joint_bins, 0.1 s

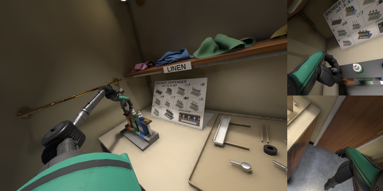R joints 37 54 -10 144 47 -101 46, 448 -217 94, 0 0 -100, 100 1 0, 96, tips 15 -12 123, 21 106 124, 4 106 125, -13 107 122, -28 104 102. L joints 105 112 -72 64 92 -70 -13, 290 807 160, 0 -2 -100, -81 -59 1, 26, tips 16 -26 124, 24 -66 125, 7 -68 125, -10 -43 56, -22 -42 51. Torso joints 123. Base. Head 67 9. Camera 176 86 439, 32 91 -27, 88 -39 -27

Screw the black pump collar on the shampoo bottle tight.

128 128 128 128 128 128 128 255 128 128 128 128 128 128 128 128 128 128 128 128 128 128 128 129 119 133 110 135 116 100 30 128 134 129 128 125 129 128 124 129 128 128 128 128 128 128 128 128 128 128 128 128
